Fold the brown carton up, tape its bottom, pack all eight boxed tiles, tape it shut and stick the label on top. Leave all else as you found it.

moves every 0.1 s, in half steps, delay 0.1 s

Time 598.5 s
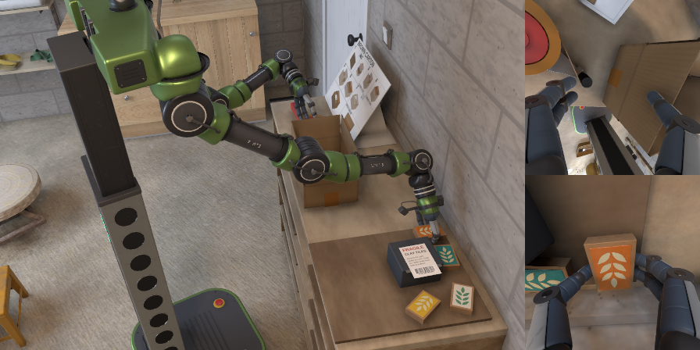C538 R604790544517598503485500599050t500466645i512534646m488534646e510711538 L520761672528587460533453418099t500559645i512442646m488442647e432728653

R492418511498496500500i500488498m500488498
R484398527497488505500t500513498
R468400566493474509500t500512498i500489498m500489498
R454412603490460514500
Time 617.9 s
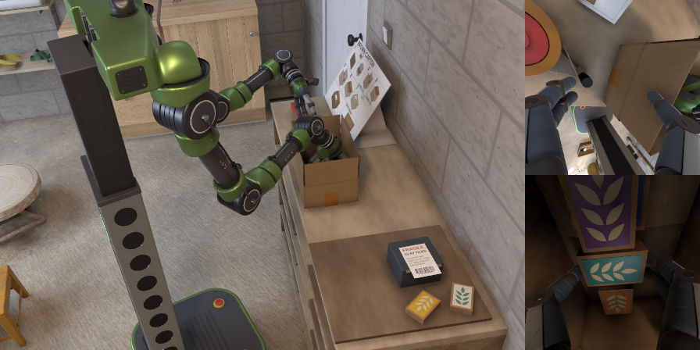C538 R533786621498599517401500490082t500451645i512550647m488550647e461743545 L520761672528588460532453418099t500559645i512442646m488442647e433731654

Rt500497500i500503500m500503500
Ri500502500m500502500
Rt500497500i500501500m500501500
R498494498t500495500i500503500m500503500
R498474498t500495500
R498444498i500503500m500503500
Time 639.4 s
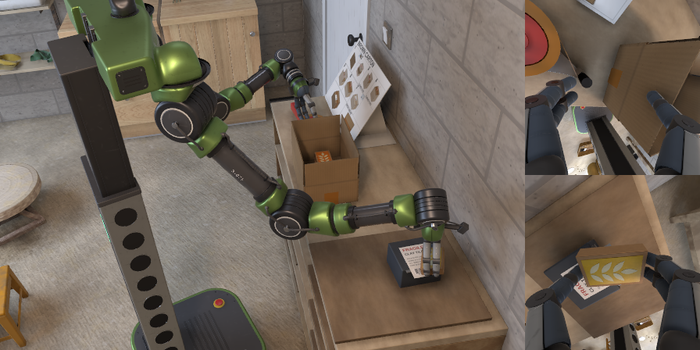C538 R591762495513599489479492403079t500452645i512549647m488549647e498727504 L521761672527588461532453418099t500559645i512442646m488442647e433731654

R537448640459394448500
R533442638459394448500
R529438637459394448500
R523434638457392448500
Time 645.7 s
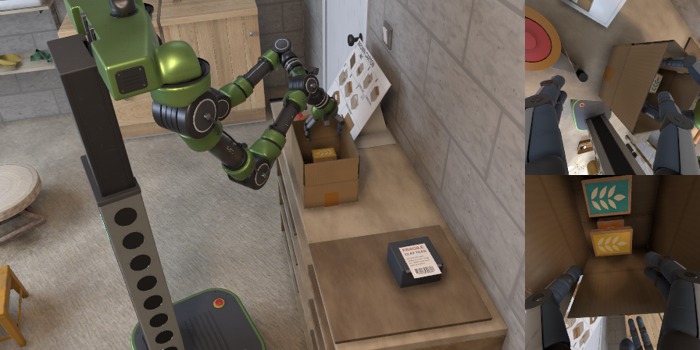C538 R531756640498598518401500489090t500446645i512553647m488553647e468734562 L520750672528588461532453418126t500575646i512427647m488426647e434730655

R498402498
R498426498
R497456496
R499478496
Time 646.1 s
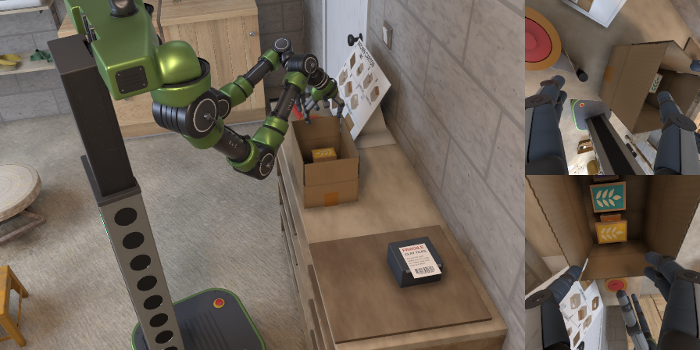C538 R531740641498599517401500489090t500446645i512553647m488553647e472730567 L520749672528588460532453418126t500575645i512427647m488426647e435730655

R499492496
hold
hold
hold
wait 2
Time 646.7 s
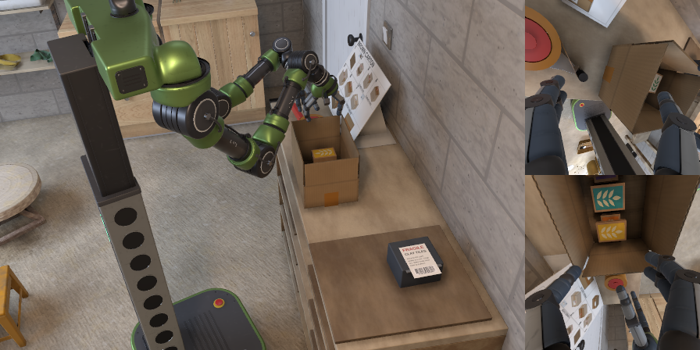C538 R531738641498599517401500489090t500446645i512553647m488553647e473729568 L520749672528588460532453418126t500575645i512427647m488426647e434730655

L499496496
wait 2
L499498496 B500502499
B501509498
B502518495
B503527492
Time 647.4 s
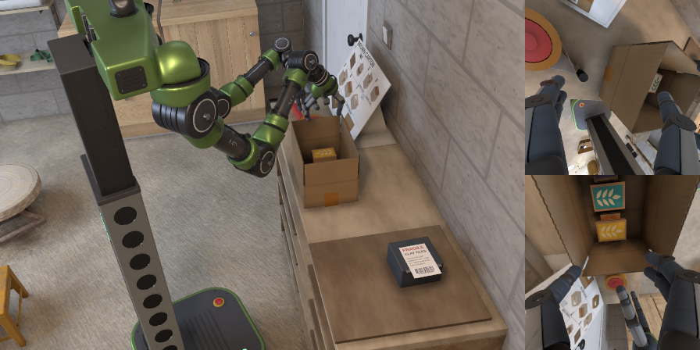C538 R531738641498598517401500489090t500446645i512553647m488553647e472729569 L520749673527588461531453417126t500575645i512427647m488426647e434730656

R495500507 B503536490
B504544488
B505550486
B506554485
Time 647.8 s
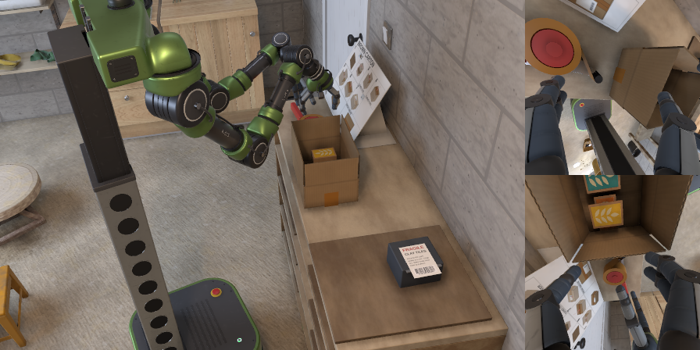C538 R527738653499599517400500492090t500446645i512553647m488553647e467729581 L518749685526588460528453416126t500575645i512427647m488426647e432730669

B507558484
B507561483
B507562482
B507561483
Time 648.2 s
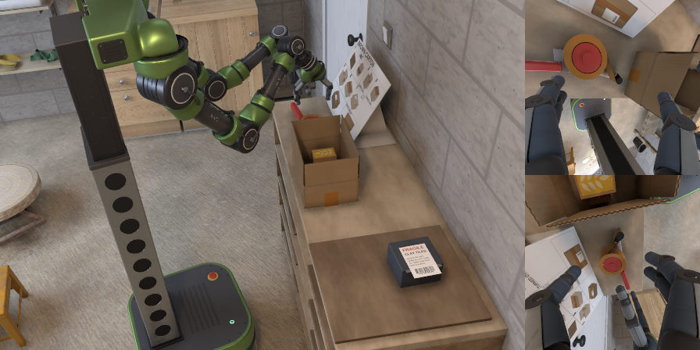C538 R523738671500599517400500497090t500446645i512553647m488553647e460729601 L516749703524588458524453415126t500575645i512427647m488426647e429730691

B506559483
B506555484
B506551486
B505545488
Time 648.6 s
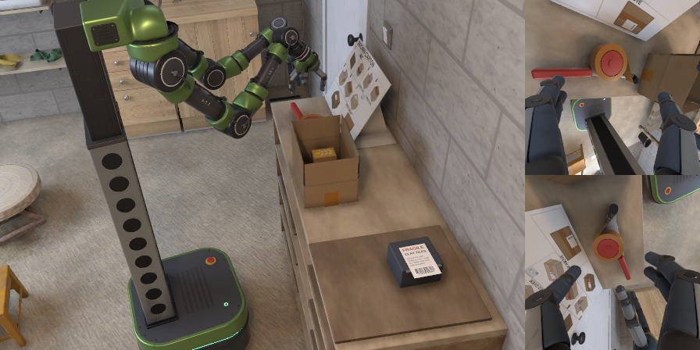C538 R520738689501599517400500502090t500446645i512553647m488553647e453729622 L514749721522588457520453414126t500575645i512427647m488426647e427730713

B504537489
B503528492
B502520495
B501511497
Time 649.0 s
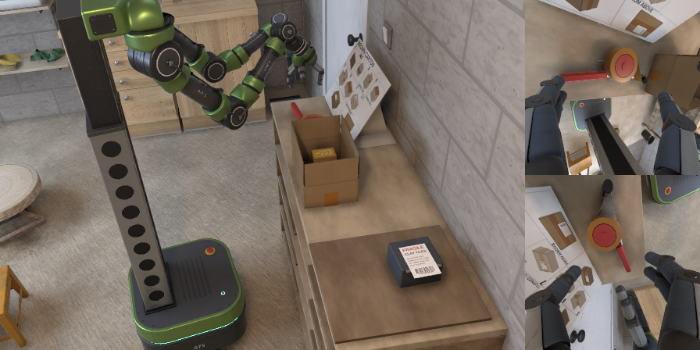C538 R519738700501599517400500505090t500446645i512553647m488553647e449729636 L513749732521587456517453414126t500575645i512427647m488426647e426730728

hold
hold
hold
hold
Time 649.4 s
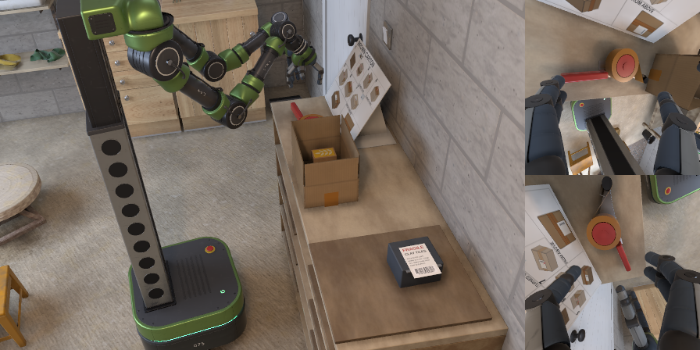C538 R519738700501599517400500506090t500446645i512553647m488553647e449729638 L514749732520588456517453413126t500575645i512427647m488426647e426730730

hold
R510484486504502499500t500505500i500496500m500496500 L509496478500502502500
R525466466508506499500t500512500i500488500m500488500 L522492450503502504500
R547444440516510497500t500512500 L538488411507504507500
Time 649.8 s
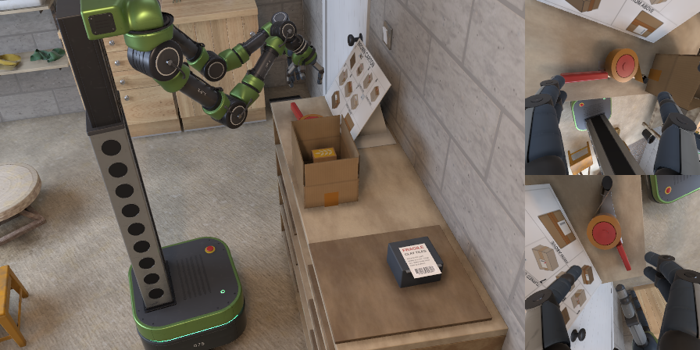C538 R519737699501598518400500506086t500448645i512551647m488551647e449729638 L514749731520588456517453413126t500575645i512427647m488426647e426730730

R562426423520514497500t500512500i500488500m500488500 L548486383511504508500
R572416407521516494500t500512500i500488500m500488500 L550482362518504509500
R572410397521518494500t500512500i500488500m500488500 L548480350522504511500
R568414385521518494500t500512500i500488500m500488500 L541478345526502508500
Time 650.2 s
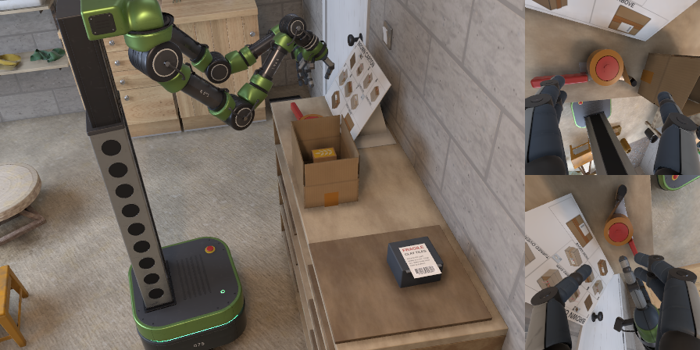C538 R530725687505596528401501514056t500463646i512536647m488536647e455727634 L522747712514592463517461410126t500575645i512427647m488426647e432728723

R563416378521516494500t500512500i500488500m500488500 L537478342527500506500
R553426368519516495500t500512500i500487500m500488500 L530478339529498501500
R544434361518514497500t500512500i500487500m500487500 L528478337530500497500
R535446352516514497500t500503499i500498499m500497499 L522480336529500493500
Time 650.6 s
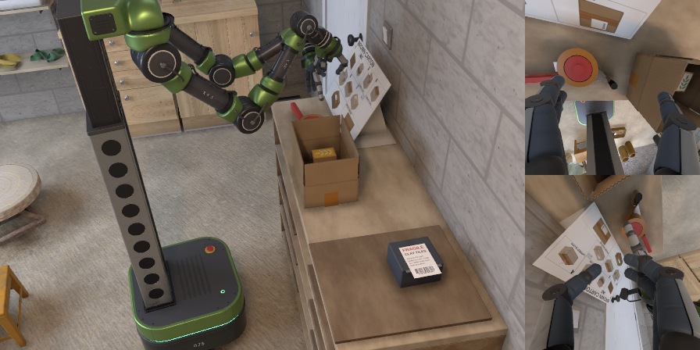C538 R541712666511591539403502524028t500478646i512522647m488523647e464725625 L529744686511597478518477404126t500575645i512427647m488426647e438726709

R528454349514514498500t500510497i500492498m500492498 L518482337529502491500
R517468345512512500500t500502499i500498499m500498499 L513486344526506488500
R507480345511512504500t500509497i500492498m500492498 L509488355524508486500
R496498342511510506500t500499502i500499501m500499501 L503492380520508487500
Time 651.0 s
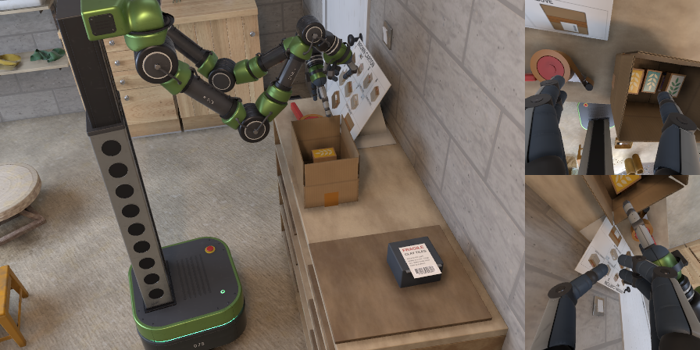C538 R546705641515588546405500532013t500485644i512516646m488516646e470724612 L532742659515599495515492401126t500575645i512427647m488426647e442722693

R487512346510510511500t500501500i500498500m500498500 L499494409514506490500
R477532350509510515500t500508497i500493498m500494498 L497496448509504492500
R470548357509512519500t500501500i500499500m500499500 L498496476
R464566366511512520500t500504499i500496499m500496499
